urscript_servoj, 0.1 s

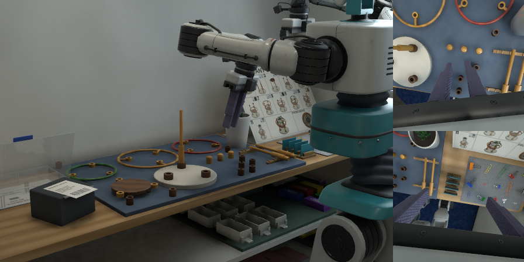R joints 116 46 -94 101 -69 102 -124, 435 -220 304, 0 0 -100, 0 -100 0, 128. L joints 98 22 -98 105 -96 90 -87, 453 88 146, 18 15 -97, 20 -97 -12, 27. Torso joints 389. Base. Camera -727 1308 552, 72 -65 -25, -67 -74 0
servoj([2.0330, 0.8073, -1.6367, 1.7541, -1.2050, 1.7739, -2.1676]) # right
rq_move(0) # right
servoj([1.7092, 0.3850, -1.7169, 1.8239, -1.6757, 1.5778, -1.5117]) # left
rq_move(200) # left
set_torso([0.389])
set_base([0.000, 0.000, 0.0000])

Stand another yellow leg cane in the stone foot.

servoj([1.6804, 0.2972, -1.6684, 1.6433, -1.5431, 1.6040, -1.6594]) # left
